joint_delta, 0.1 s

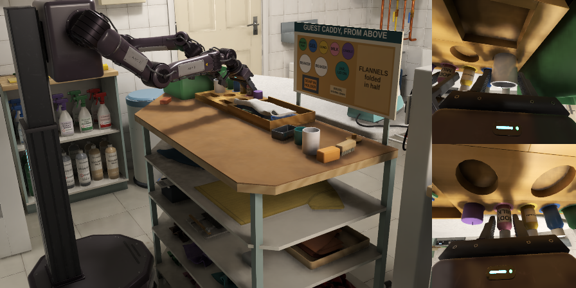R joints 47 -11 -11 48 5 -56 0, 786 -54 62, 63 11 -77, -18 98 0, 38. L joints 61 20 -61 69 -48 -55 104, 717 97 70, 64 6 -76, -9 100 0, 63. Torso joints 751. Base. Camera -287 -1737 528, 44 83 -34, 88 -48 -4

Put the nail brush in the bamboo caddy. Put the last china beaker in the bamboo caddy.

R497500499508501495500500 L499501504505495496503500 B500500500
